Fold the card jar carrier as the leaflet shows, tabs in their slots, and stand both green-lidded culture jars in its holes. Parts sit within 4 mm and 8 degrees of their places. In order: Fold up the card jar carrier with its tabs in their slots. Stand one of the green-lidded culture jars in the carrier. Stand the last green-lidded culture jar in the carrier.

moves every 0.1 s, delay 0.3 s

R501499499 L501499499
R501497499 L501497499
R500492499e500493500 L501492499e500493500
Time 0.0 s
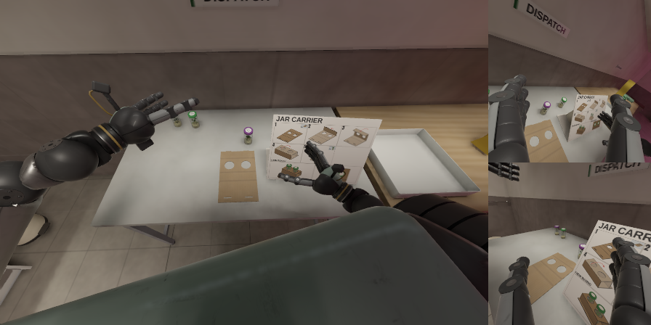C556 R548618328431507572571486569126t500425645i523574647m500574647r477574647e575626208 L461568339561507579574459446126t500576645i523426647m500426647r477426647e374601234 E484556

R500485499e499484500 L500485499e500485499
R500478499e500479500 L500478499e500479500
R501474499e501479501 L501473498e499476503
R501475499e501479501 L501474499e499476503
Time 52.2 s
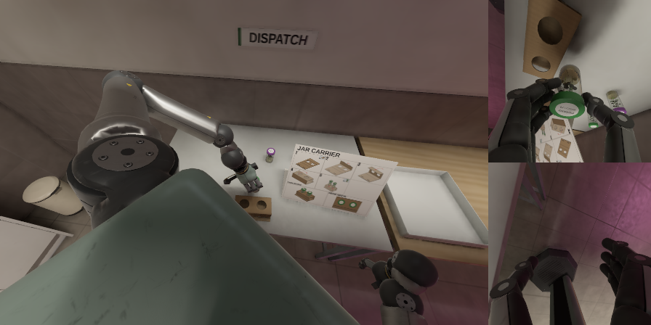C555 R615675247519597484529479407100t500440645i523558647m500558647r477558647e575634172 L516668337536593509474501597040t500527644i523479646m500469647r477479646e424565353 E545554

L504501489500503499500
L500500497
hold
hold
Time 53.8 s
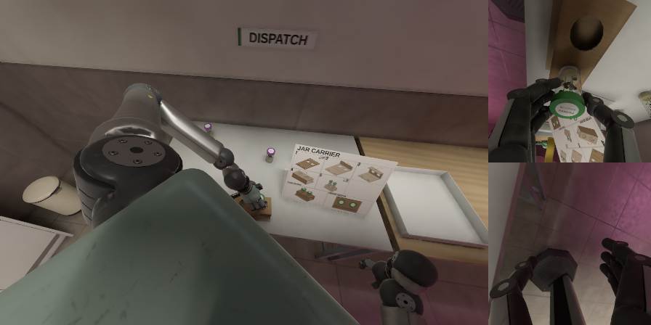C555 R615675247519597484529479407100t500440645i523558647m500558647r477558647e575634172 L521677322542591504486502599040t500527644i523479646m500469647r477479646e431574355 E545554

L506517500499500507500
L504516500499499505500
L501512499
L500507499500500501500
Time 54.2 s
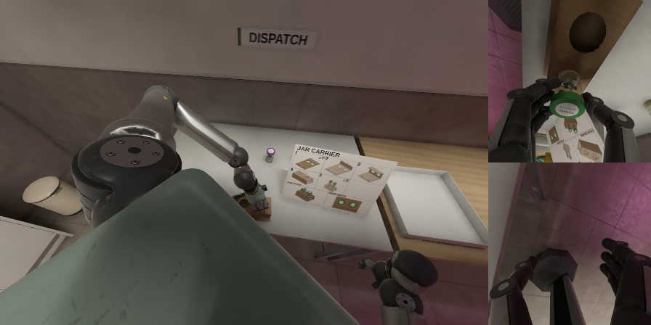C555 R615675247518597484529479407100t500440645i523558647m500558647r477558647e575634172 L523683323531595502486502599040t500527644i523479646m500469647r477479646e442577358 E545554

L499503499
hold
hold
Lt500490498i500503499m500513497
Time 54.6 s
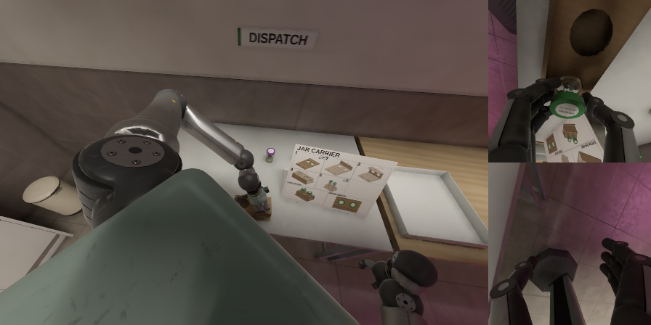C555 R615675247519597484529479407100t500440645i523558647m500558647r477558647e575634172 L524688323528596502486502599040t500527644i523479645m500470647r477479646e447580358 E545554

Lt500497499i500501500m500504499r500501500
Lt500501500i500499500m500499500r500499500
hold
Li500499500m500499500r500498500
Lt500501500i500498500m500499500
Lt500503500i500496500m500497500r500497500
Lt500508500i500489500m500493500r500490500
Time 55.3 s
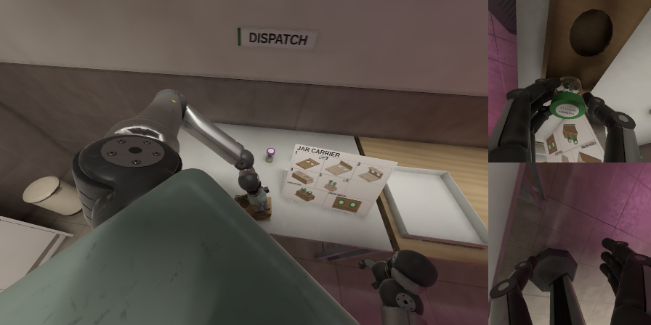C555 R615675247518597484529479407100t500440645i523558647m500558647r477558647e575634172 L524688323528596502486502599043t500529645i523478645m500468647r477478646e447581358 E545554

Lt500508500i500489501m500495500r500488501
Lt500505500i500492501m500498500r500491501
Lm500501500
Lm500502499r500499500
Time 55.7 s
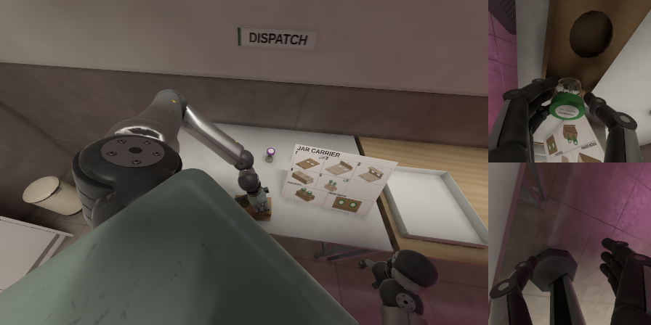C555 R615675247518597484529479407100t500440645i523558647m500558647r477558647e575634172 L524688323528596502486502599051t500533645i523472646m500464647r477472646e447581358 E545554

L500498499t500502500i500497500m500501500r500498500
L499493499t500503500i500496500m500499500r500497500
L498484499t500502500i500498500m500499500r500498500
L496470499t500505500i500495500m500496500r500495500
L495461500r500496500e492479504
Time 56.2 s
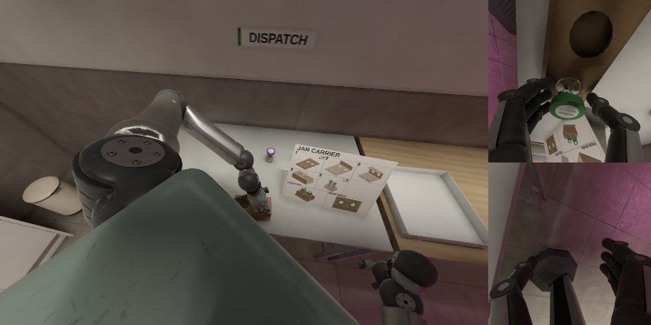C555 R615675247518597484529479407100t500440645i523558647m500558647r477558647e575634172 L524688323528596502486502599054t500536645i523466646m500464646r477466647e447581358 E545554

L499467508499500499500i500497500
L505479518498501497500t500501500m500499500r500499500
L510483528497501496500t500501500i500499500m500499500r500499500
L512483536496501495500t500501500m500499500r500499500
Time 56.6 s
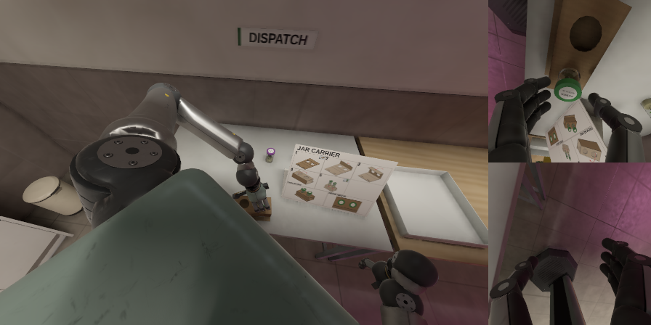C555 R615675247518597484529479407100t500440645i523558647m500558647r477558647e575634172 L523677323528596502486502599061t500540645i523461646m500461647r477461647e444575359 E545554

L513483541496501494500
L512485542496501494500t500502500i500499500m500499500r500499500
L512488542496501495500r500499500
L512491543497501495500i500499500m500499500
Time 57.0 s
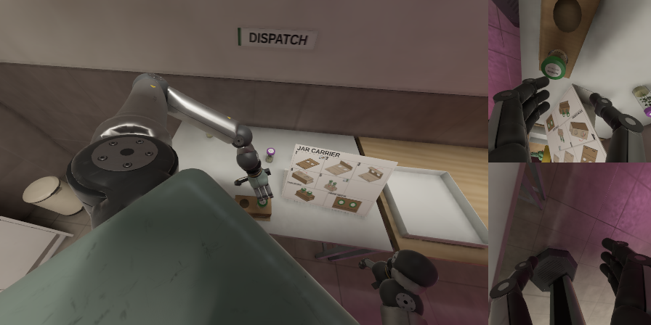C555 R615675247518597484529479407100t500440645i523558647m500558647r477558647e575634172 L527668334534594497487507599064t500541645i523460646m500460647r477460647e437568358 E545554

L512494543498502495500i500499500r500499500e506495503
L512496543498501495500m500499500r500499500
L513498543499501496500i500499500
L512501543499501497500t500501500i500499500m500499500r500499500
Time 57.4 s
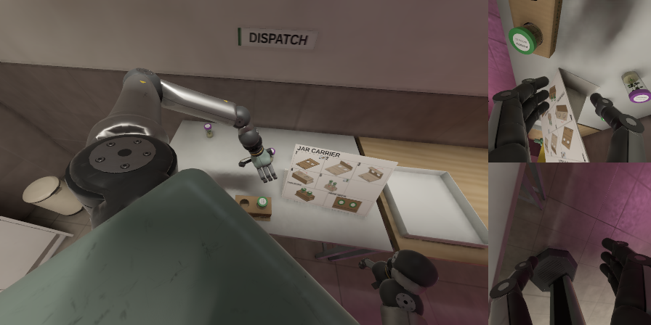C555 R615675247518597484529479407100t500440645i523558647m500558647r477558647e575634172 L532663353541591491489514598066t500543645i523460646m500459647r477459647e435566358 E545554

L514503542500501497500r500499500
L515505543501501497500i500499500m500499500
L517507540501501498500i500499500m500499500r500499500
L519509538502501498500t500501500r500499500
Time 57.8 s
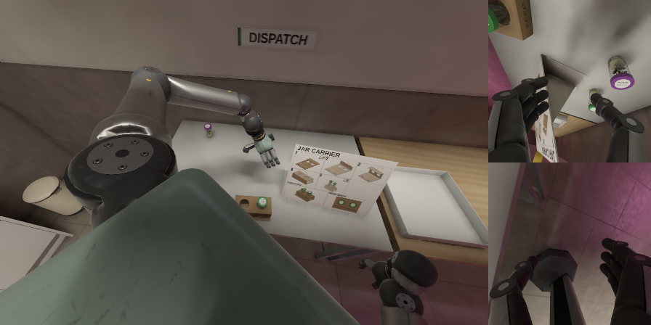C555 R615675247519597484529479407100t500440645i523558647m500558647r477558647e575634172 L538663372546588488493518598067t500543644i523459646m500459647r477459647e440565360 E545554

L524511536503501499500i500499500m500499500
L527512532504501500500r500499500
L533512525506501501500
L538513517507501502500
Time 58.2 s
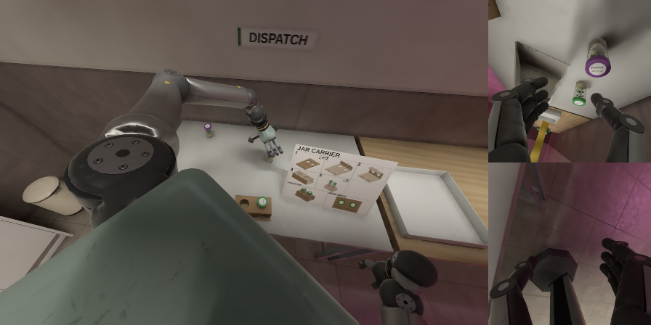C555 R615675246519597484529479407100t500440645i523558647m500558647r477558647e575634172 L546666390549586487495517598068t500543644i523458646m500458647r477458647e453569362 E545554

L542511505508501503500
L542507496508501504500
L537503490507501504500e539500491
L527501488506501503500
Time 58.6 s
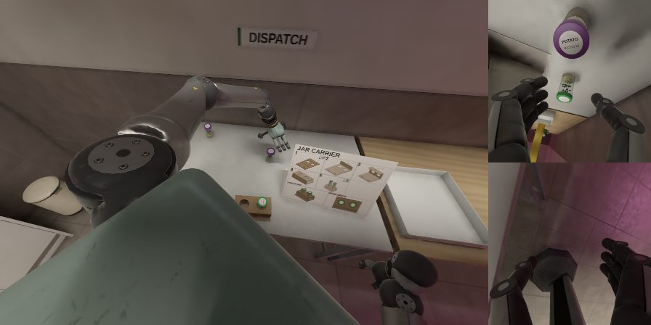C555 R615675246519597484529479407100t500440645i523558647m500558647r477558647e575634172 L560672402548587492497510599069t500544644i523458646m500458647r477457647e474573361 E545554

L514499492
hold
L499499499
hold
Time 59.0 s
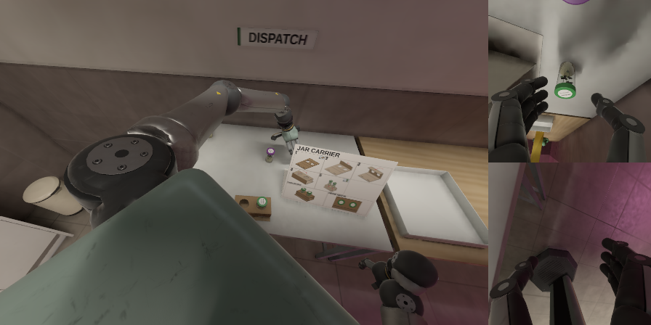C555 R615675246518597484529479407100t500440645i523558647m500558647r477558647e574634172 L575675399544590500499501600069t500544644i523458646m500457647r477457647e489574358 E545554

hold
hold
L500499498
L500498497
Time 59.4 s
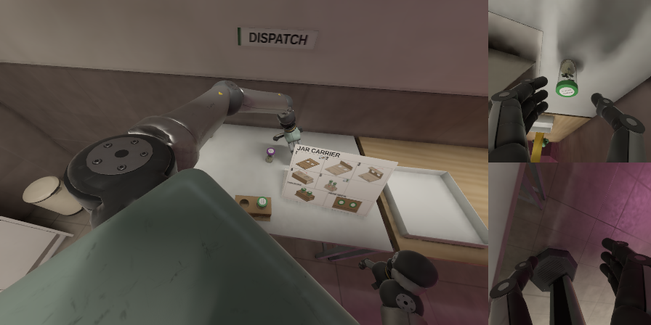C555 R615675246518597484529479407100t500440645i523558647m500558647r477558647e574634172 L576675399543590501499500600069t500544644i523458646m500457647r477457647e490574358 E545554

hold
hold
hold
L508512496500497501500m500501500r500501500
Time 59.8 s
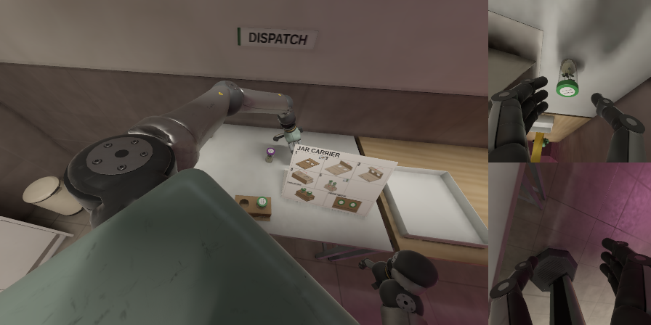C555 R615675246518597484529479407100t500440645i523558647m500558647r477558647e574634172 L576675398543590501499500600069t500544644i523458646m500457647r477457647e490574358 E545554

L515524494500494501500t500498500i500502500m500502500r500502500
L516527495i500501500m500501500r500501500
L512522498t500491500i500505500m500504500r500504500
L508517499t500497500i500503500m500503500r500503500
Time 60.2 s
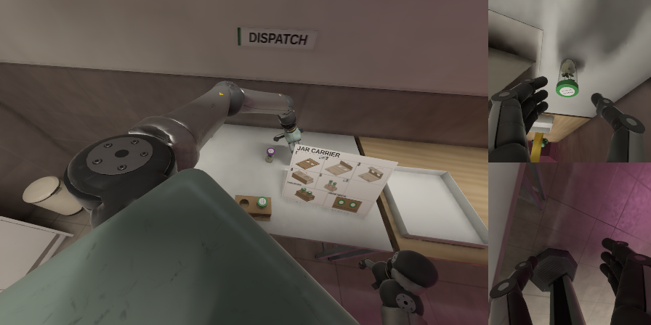C555 R615675246519597484529479407100t500440645i523558647m500558647r477558647e575634172 L578676398543590501497500600069t500544644i523458646m500458647r477457647e492576357 E545554

L504510499t500494500i500503500m500503500r500503500
L501504499t500487498i500508499m500508499r500508499
Lt500501500i500501500m500501500r500501500
hold
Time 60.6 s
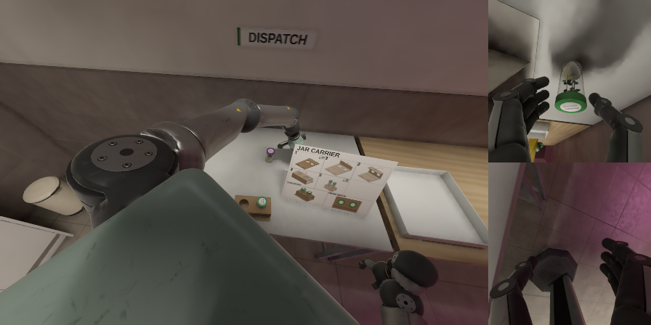C555 R615675246518597484529479407100t500440645i523558647m500558647r477558647e574634172 L583687397542591502494500600061t500539645i523461646m500460647r477460647e504584349 E545554

Lt500500501i500501501m500501501r500501501
Lt500494500i500505500m500506500r500506500
Lt500489500i500509500m500510500r500510500
Lt500490500i500511500m500511500r500511500
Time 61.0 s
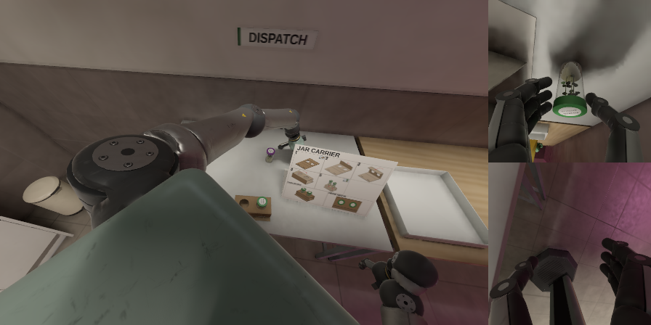C555 R615675246518597484529479407100t500440645i523558647m500558647r477558647e574634172 L584688398543590503494500600052t500534644i523465646m500464646r477464646e507585347 E545554

Lt500494499i500504499m500503499r500503499
Lt500485496i500506499m500508498r500506499
Lt500475491i500510497m500514496r500510497
Lt500475490i500510497m500517496r500511497
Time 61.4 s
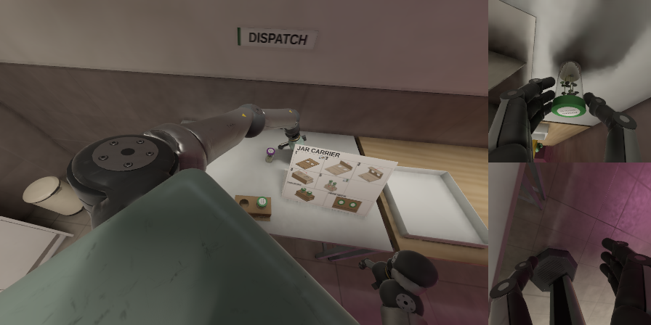C555 R615675246518597484529479407100t500440645i523558647m500558647r477558647e574634172 L584688398543590503494500600043t500530645i523471646m500470647r477471647e507585347 E545554

L498497498t500475490i500512497m500524494r500513496
L498493498t500477491r500512497
L498486498t500478492m500523495
L499476498i500510498r500510498
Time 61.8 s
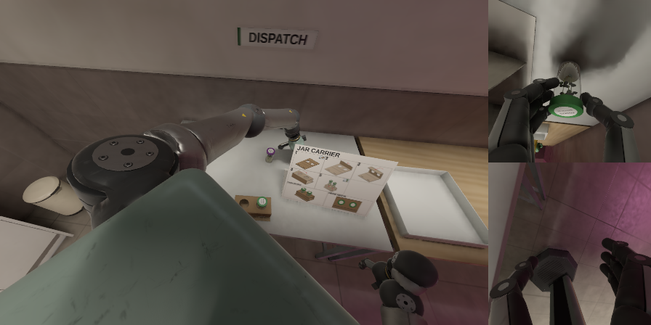C555 R615675246518597484529479407100t500440645i523558647m500558647r477558647e574634172 L584688398543590503494500600040t500525644i523476645m500468647r477475646e507585346 E545554

L499471498t500479493i500509498m500522495r500509498
L498479498t500480493i500508498m500521495r500508498
Lm500520495
Lt500481494i500507498r500507498
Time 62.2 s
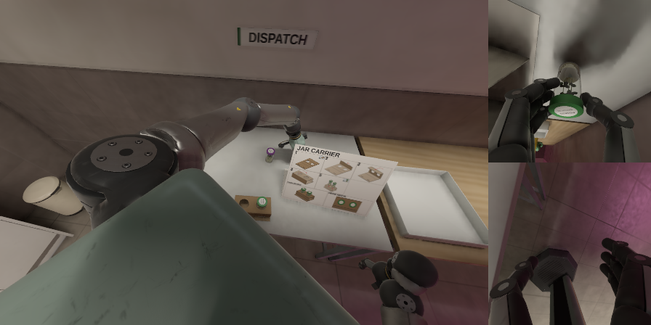C555 R615675246518597484529480407100t500440645i523558647m500558647r477558647e574634172 L584683397542590503494500600040t500525644i523477646m500468647r477477646e502581351 E545554

L500499499t500482494m500519495
Li500506498r500506498
Lt500482494
Lm500518496
